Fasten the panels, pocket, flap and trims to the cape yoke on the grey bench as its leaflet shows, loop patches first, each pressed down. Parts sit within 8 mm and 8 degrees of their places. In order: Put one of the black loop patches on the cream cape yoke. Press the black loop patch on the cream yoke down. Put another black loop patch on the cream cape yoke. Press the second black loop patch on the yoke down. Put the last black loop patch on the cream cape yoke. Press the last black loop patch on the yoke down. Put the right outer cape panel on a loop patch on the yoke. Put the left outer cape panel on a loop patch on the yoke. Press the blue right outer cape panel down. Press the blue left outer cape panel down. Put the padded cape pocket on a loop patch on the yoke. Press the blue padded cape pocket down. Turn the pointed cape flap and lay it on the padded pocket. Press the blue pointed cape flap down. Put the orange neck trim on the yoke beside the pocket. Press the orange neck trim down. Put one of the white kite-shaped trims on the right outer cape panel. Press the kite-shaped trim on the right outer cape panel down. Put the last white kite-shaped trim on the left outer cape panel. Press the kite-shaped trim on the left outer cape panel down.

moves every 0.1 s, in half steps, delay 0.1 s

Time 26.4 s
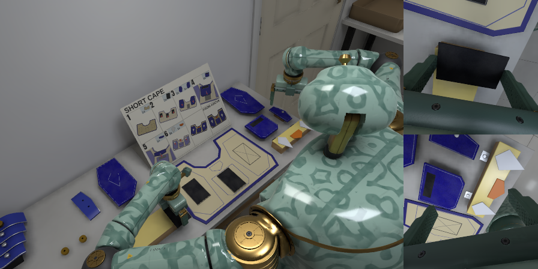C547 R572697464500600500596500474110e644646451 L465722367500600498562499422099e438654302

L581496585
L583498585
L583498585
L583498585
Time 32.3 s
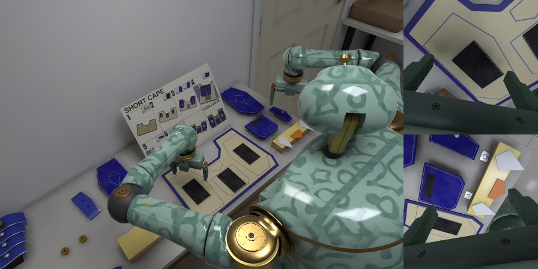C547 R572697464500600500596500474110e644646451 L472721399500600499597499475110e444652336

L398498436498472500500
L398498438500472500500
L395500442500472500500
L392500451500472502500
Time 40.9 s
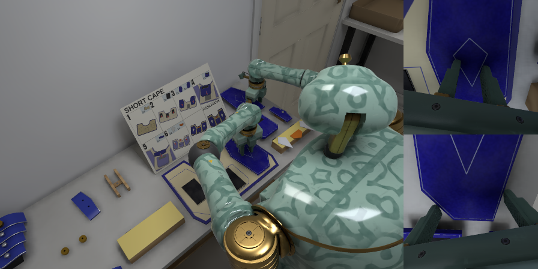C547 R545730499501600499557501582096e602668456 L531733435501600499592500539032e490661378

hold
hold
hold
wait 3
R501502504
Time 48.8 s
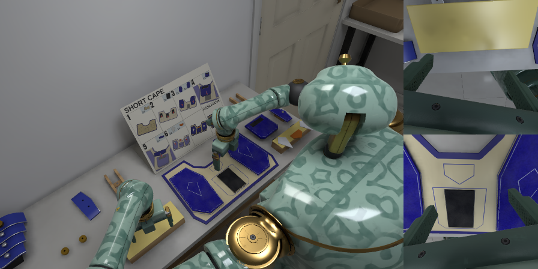C547 R511720419500600499558501581110e578666449 L447711343501600498592500539110e444646272

R602500580
R600500579
R600500579
R600502579500502498500
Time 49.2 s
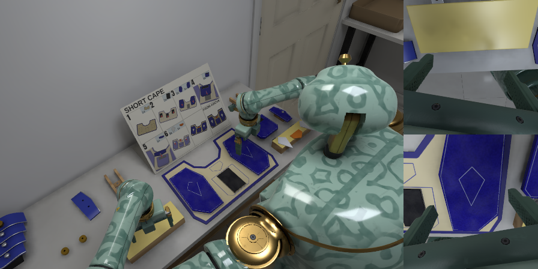C547 R532720437500600499559501581110e603665456 L447711343501600498592500539110e444646272

R600504579
R587508568
R568512553
R546512536
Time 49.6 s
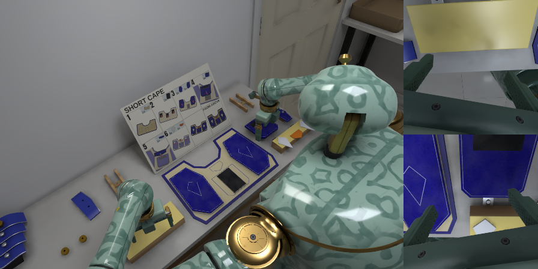C547 R553721453500600499560501580110e625663455 L448711343501600498592500539110e444646272

R529512522502502500500
R514506512
hold
hold
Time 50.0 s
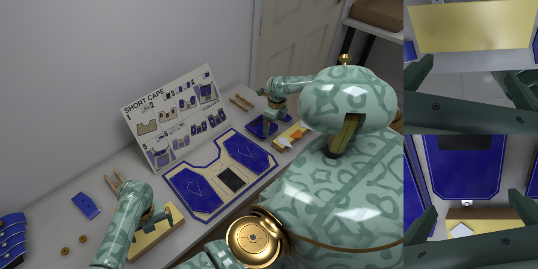C547 R560723459500600499560501580110e632663454 L447711343501600498592500539110e444646272

hold
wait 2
R499500496
hold
hold
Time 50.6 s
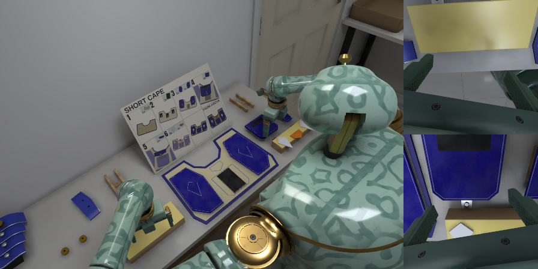C547 R559723459500600499560500580110e632663454 L447711343501600498592500539110e444646272

R502498500
hold
R500500500
R502514498
R504526497
R504528497
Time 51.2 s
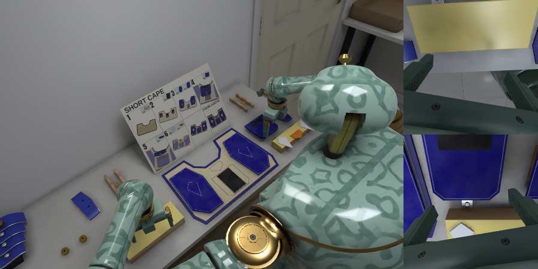C547 R560724458500600499560500580110e632664454 L447711343501600498592500539110e444646272

R502526498
R498518500
R495510505
hold
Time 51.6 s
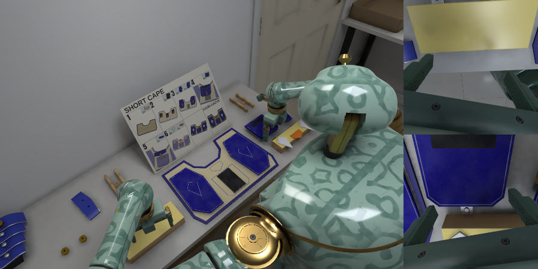C547 R560730458500600499560500580110e632666453 L447711343501600498592500539110e444646272

R498502500500500500480
hold
hold
hold
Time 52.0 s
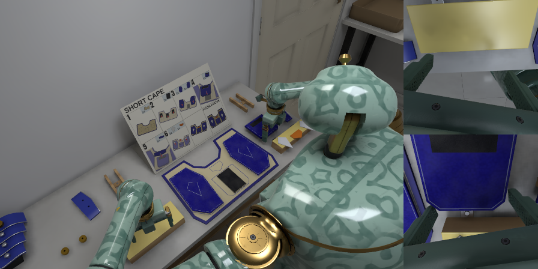C547 R559731459500600499560500580110e631667453 L447711343501600498592500539110e444646272

hold
hold
hold
hold
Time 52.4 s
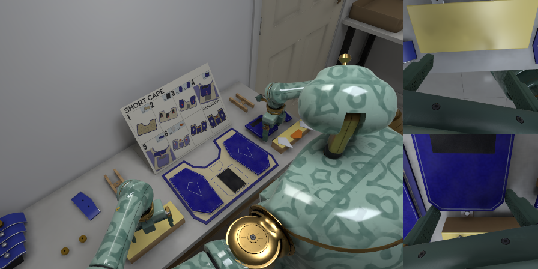C547 R559731459500600499560500580097e631667453 L447711343501600498592500539110e444646272

R500496498
R497478494
R490458483
R471452454
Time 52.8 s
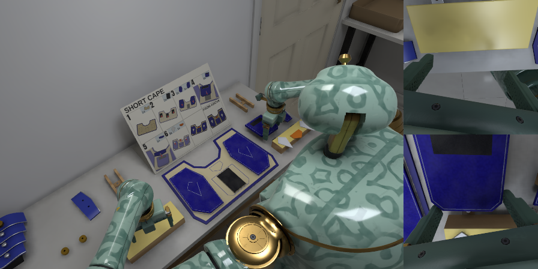C547 R558728458500600499560500580093e631666453 L447711343501600498592500539110e444646272

R453456424500498500495
R444472407
R439488402
R437496400
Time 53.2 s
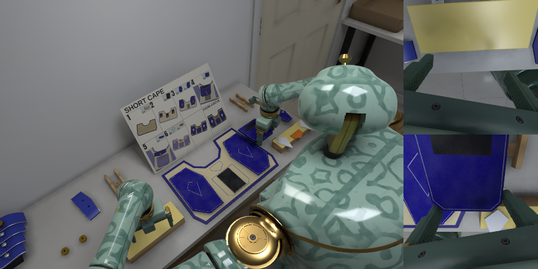C547 R547720438500600500560500580092e617664456 L447711343501600498592500539110e444646272

R439498398
R439498398
R439500398
R439506400
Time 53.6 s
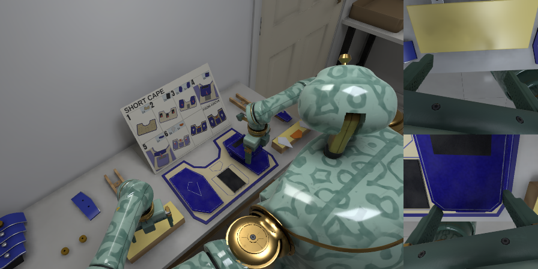C547 R533720416501600500560500580092e595666455 L447711343501600498592500539110e444646273

R442512403
R452520420
R463530437e442532464
R476528459
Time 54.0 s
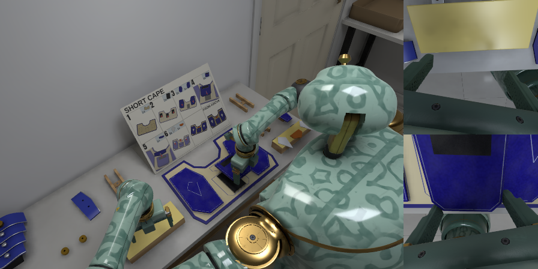C547 R523724398501600500560500580092e576669448 L447711343501600498592500539110e444646273

R487522478
R495512491500500500500
hold
hold
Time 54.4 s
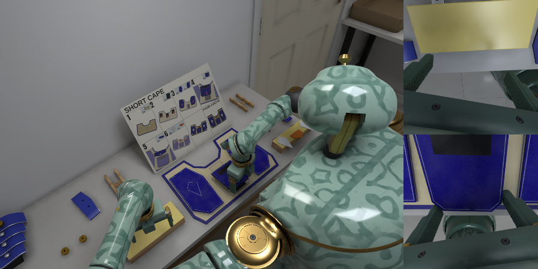C547 R521727395501600500560500580092e574672445 L447711343501600498592500539110e444646272

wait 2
R502512500
R504524499
R504526499498502502500
R504522499
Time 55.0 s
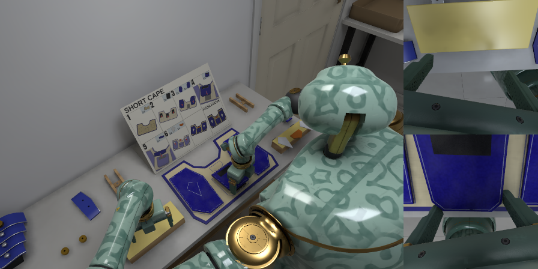C547 R521731395500600499560500580092e575675445 L447711343501600498592500539110e444646272

R502514500
R500508500
hold
R502500500500500500518
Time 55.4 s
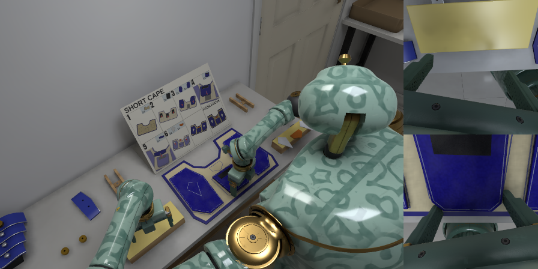C547 R521734395500600499560501580092e576677444 L447711343501600498592500539110e444646272

hold
hold
hold
R500496500
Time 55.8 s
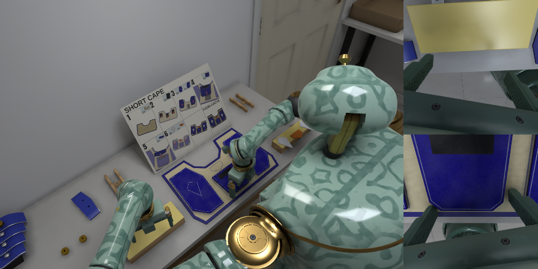C547 R521734395500600499560501580110e576677444 L447711343501600498592500539110e444646272

R500476500
R498460500
R485470510
R473490522500500500460
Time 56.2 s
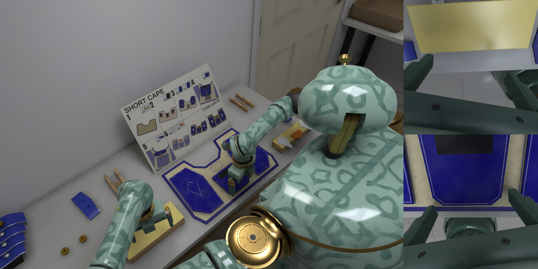C547 R521728396500600499560501580110e575674445 L447711343501600498592500539110e444646272

R469500527500500500460
R473504522500500500460
R482510515502500500462
R493516507
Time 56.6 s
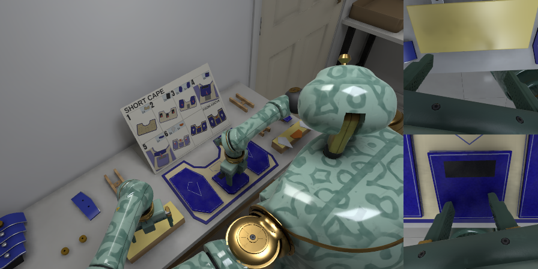C547 R514729401500600499560501580032e573673444 L447711343501600498592500539110e444646272

R498522502e505522493
R500522500e507524493
R502516500
hold
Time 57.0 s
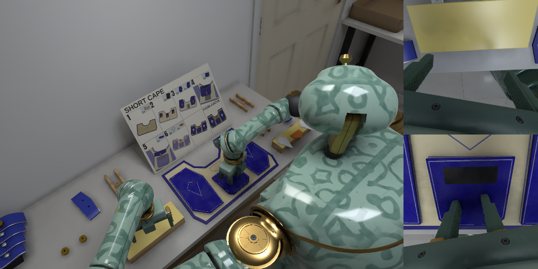C547 R514731401500600500560500580032e573675444 L448711343501600498592500539110e444646273

hold
hold
R505492503
R510468513498502498536
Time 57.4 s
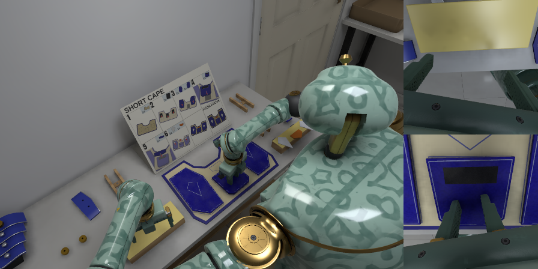C547 R514731401500600500560500580032e573675444 L448711343501600498592500539110e444646273

R528444538498506500500
R550438566500506500500
R565456588500506500500
R571482599500506500500
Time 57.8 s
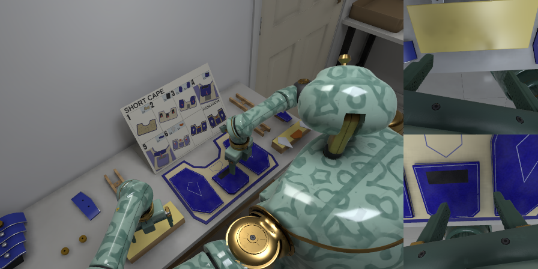C547 R521721412500600499563501577068e581668450 L447711343501600498592500539110e444646272

R575496602500506500500
R577498602500506498500
R575498600500506498500
R573500601500508498500
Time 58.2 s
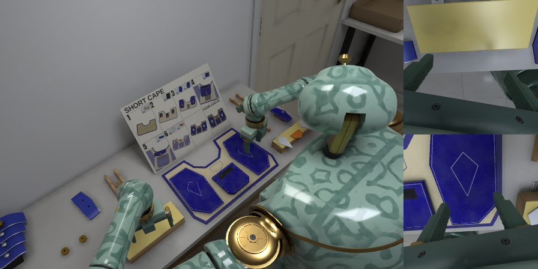C547 R537720434500600499567501574068e604665457 L447711343501600498592500539110e444646272

R573500601502508500500
R575500600502506500500
R575500600500506500500
R575500602500506500500
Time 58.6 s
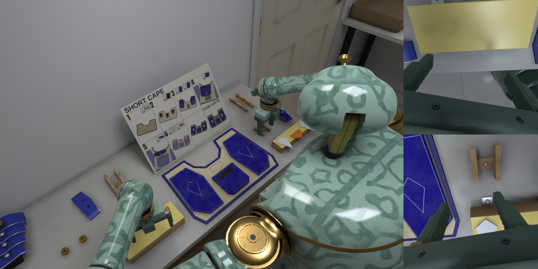C547 R555720459500600498571501570068e628662455 L447711343501600498592500539110e444646272

R573502601502506500500
R571504597502508498500
R562510582502508498500
R550516568502506500500
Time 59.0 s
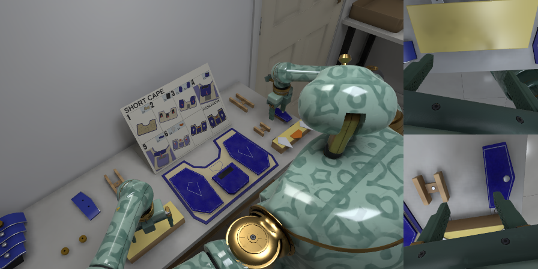C547 R570721480500600499575501566068e637660453 L447711343501600498592500539110e444646272

R533518546502504500500
R518514528502504500500
R508508513
hold
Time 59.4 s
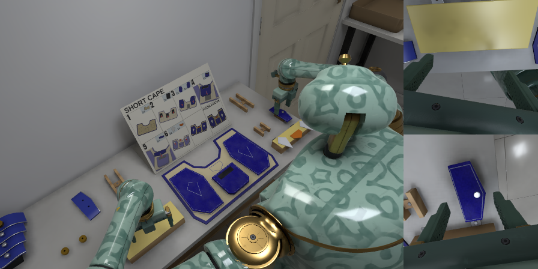C547 R575724487500600499576500564068e638661452 L447711343501600498592500539110e444646272

hold
hold
R500512498
R500526498
R500528498
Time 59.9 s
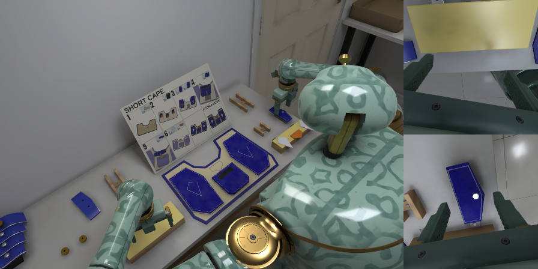C547 R575726487500600500576500564068e638662452 L447711343501600498592500539110e444646272

R500520498
R500512498
R500506498
R500502500
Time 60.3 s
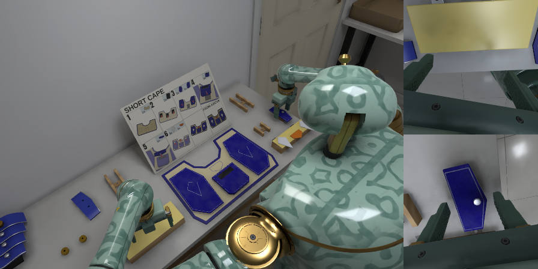C547 R575731487500600499576500564068e637664452 L447711343501600498592500539110e444646272

R500500500500500500476
hold
hold
hold
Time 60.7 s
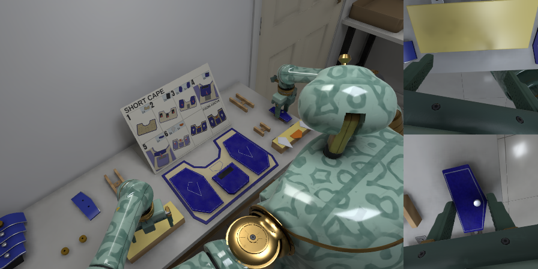C547 R575731487500600499576500564048e637664452 L447711343501600498592500539110e444646272

R500496498500502500500
R497478494500508500493
R488458484500516500504
R464450459500528500500
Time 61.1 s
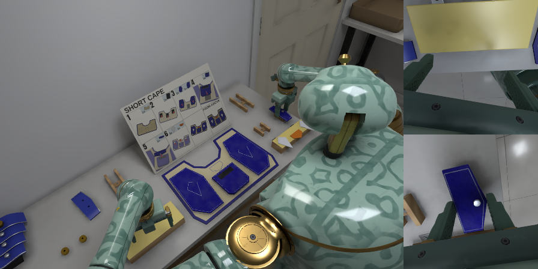C547 R574728486500600500579500561048e637663452 L447711343501600498592500539110e444646272

R440456432500540500500
R425472416500546500500
R422488410498546500500
R422496410498546500500
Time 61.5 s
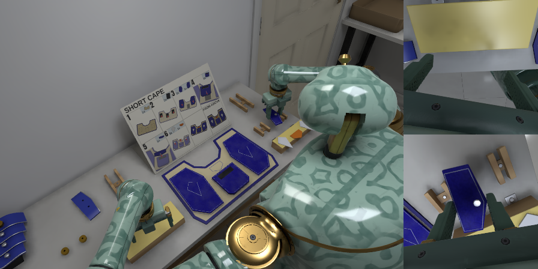C547 R561720471500600500594500535048e633661454 L447711343501600498592500539110e444646272

R420500410500546500500
R420500408500546500500
R420498408498548500500
R422498410498548500500
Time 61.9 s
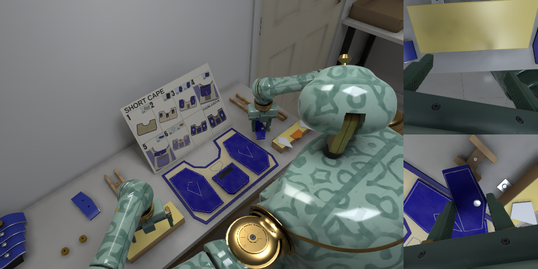C547 R544720451500600500600500501048e618662457 L447711343501600498592500539110e444646272

R422500408498546500500
R420500408500546500500
R420498410500548500500
R422500410500548500500
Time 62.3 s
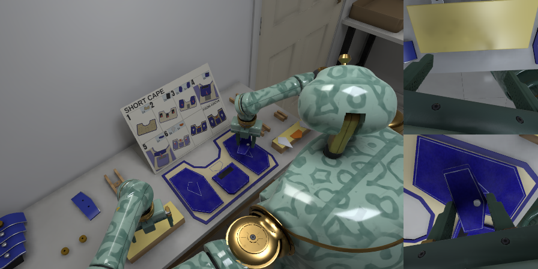C547 R524720429501600500593499462048e592661456 L447711343501600498592500539110e444646273

R425504412498546500500
R435512425498546502500
R447518439500546502500
R466520458500538502500
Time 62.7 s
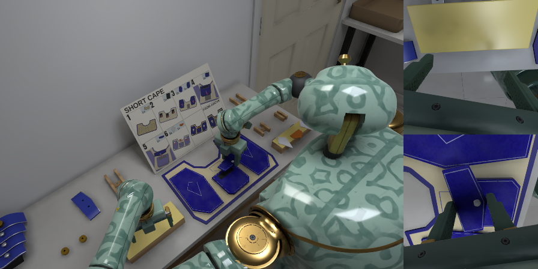C547 R511722414501600499577499436048e576660450 L447711343501600498592500539110e444646273

R480514475500528500500
R492508489498516500500
R498502498
hold
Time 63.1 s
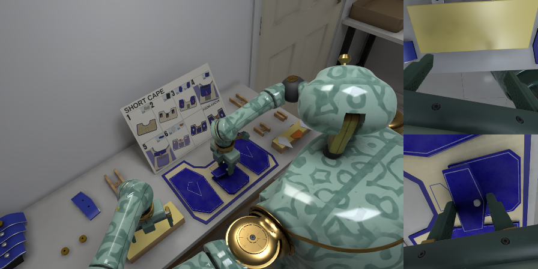C547 R507725409500600499564499423048e569661447 L447711343501600498592500539110e444646272

hold
R502512498
R503524495502500502500
R501526496
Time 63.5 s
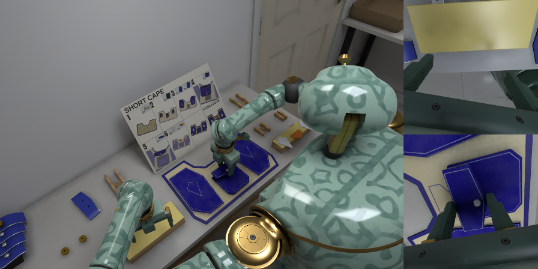C547 R507727409500600499564499423048e569662446 L447711343501600498592500539110e444646272

R502522498
R502514500
R502508500
hold
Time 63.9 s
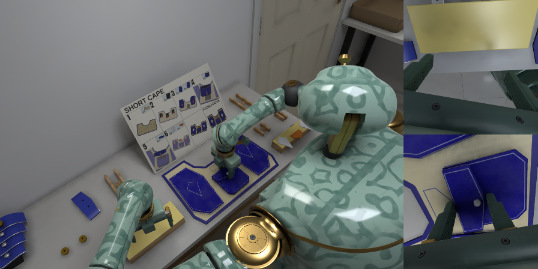C547 R508731408500600500564500423048e570665446 L447711343501600498592500539110e444646272

R500502500500500500524
hold
hold
hold
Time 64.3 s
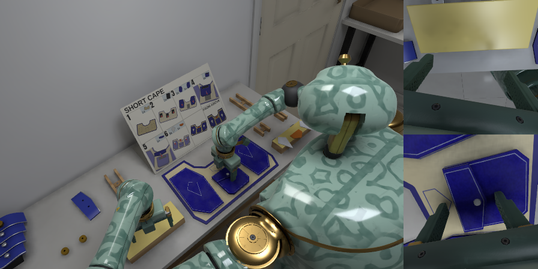C547 R508731408500600500564500423072e570665445 L447711343501600498592500539110e444646272

R502496498
R502482498
R500470500500500500460
R497480505500500500460
R495498507500500500460
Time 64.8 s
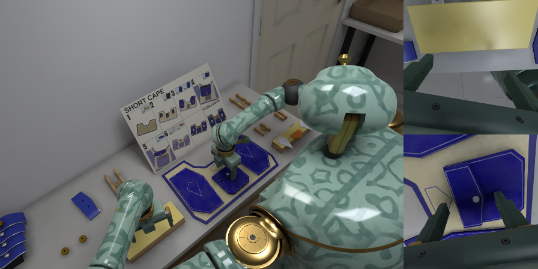C547 R508728408500600500564500423057e569663446 L447711343501600498592500539110e444646272

R497510505500500500482
R500516500
R502520500
R500520500
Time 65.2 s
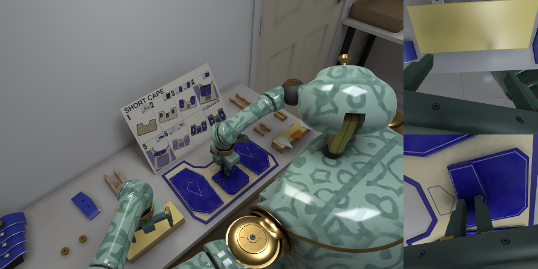C547 R507730409500600500564500423014e569665446 L447711343501600498592500539110e444646272

R500514500
hold
hold
hold
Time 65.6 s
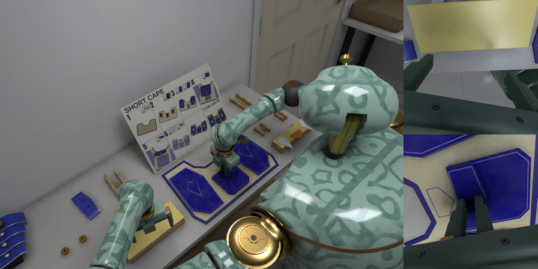C547 R507730409500600500564500424014e569665445 L448711343501600498592500539110e444646273

R505492503500508500500
R515470508500518500540e514484514
R542448522500532502540
R572444536500546502539
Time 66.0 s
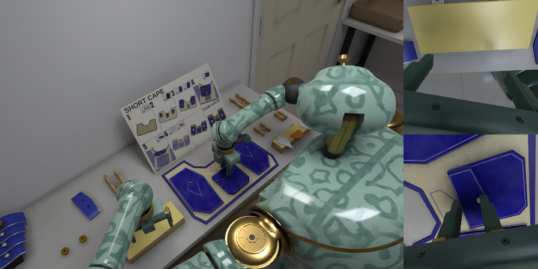C547 R509726411500600500557500418044e570663447 L447711343501600498592500539110e444646272

R592462547500552500500
R600484552500552498500
R603496556500552498500
R605498556500554498500
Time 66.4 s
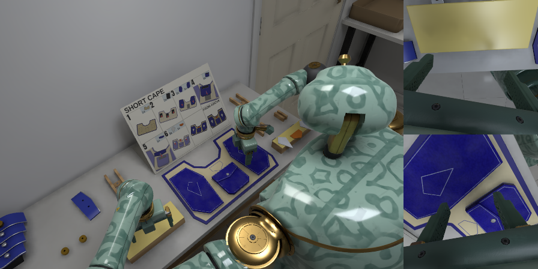C547 R529720421499600500522500402068e589655456 L447711343501600498592500539110e444646272

R607500555500554498500
R607500555500554498500
R607500553500552498500
R607500553500552498500
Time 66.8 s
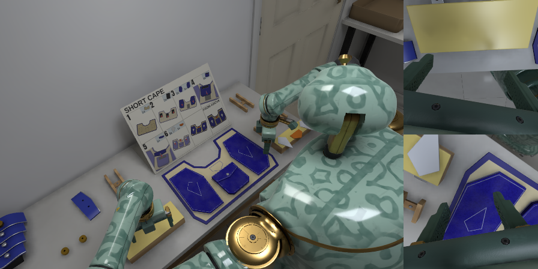C547 R551720433500600500482500402068e615652459 L447711343501600498592500539110e444646272

R605500556500552500500
R603500554500552500500
R591500545500554498500
R574500538500552498500
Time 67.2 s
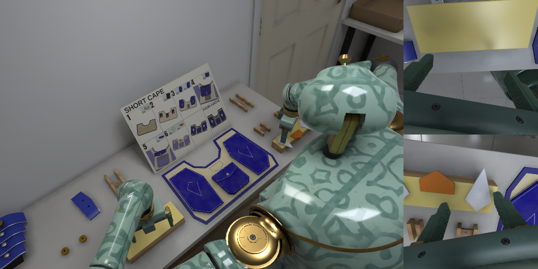C547 R573720445499600500445499416068e642650452 L448711343501600498592500539110e444646272

R550502527500542498500
R533500518500532498500
R517500508500518498500
hold
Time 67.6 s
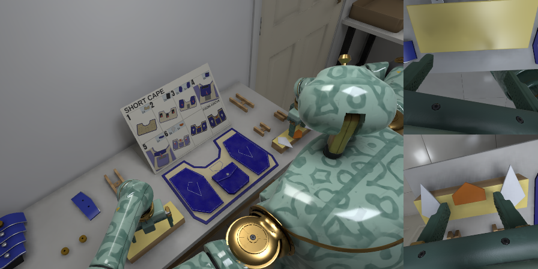C547 R583720450500600499424500435068e654649446 L447711343501600498592500539110e444646272

hold
hold
R498512500
R498524500502498500500
R500524500
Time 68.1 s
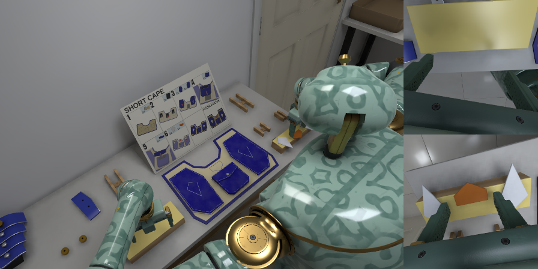C547 R583721450500600499423500436068e654649446 L447711343501600498592500539110e444646272

R500518500
R500512498
R500506498
R500502500
